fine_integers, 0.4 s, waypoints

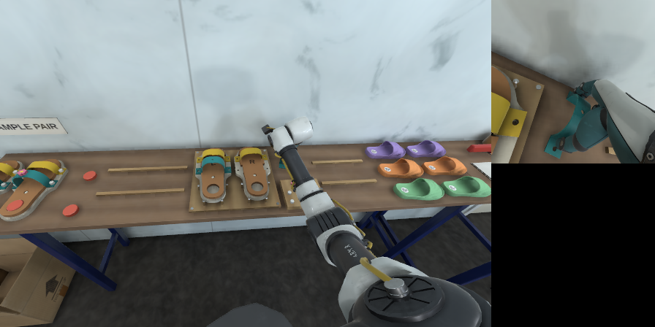R 574 -520 15, 0 0 -100, 79 -61 0, 79, tips 15 1 125, 24 95 126, 6 95 125, -10 40 61, -21 40 55. Base. Head -30 40. Camera 113 -47 583, 60 -38 -71, -49 -87 5
57373,-51997,1550,28205,13801,-17,7871,1548,147,12457,2381,9505,12554,600,9532,12535,-996,4007,6106,-2110,3982,5535,0,0,0,-5176,6982

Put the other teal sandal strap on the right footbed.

57383,-52050,3027,28210,13802,-26,6413,1606,1629,12495,2310,8697,12642,596,8761,12531,-995,4107,5767,-2126,4085,5304,0,-1,2,-5147,6993
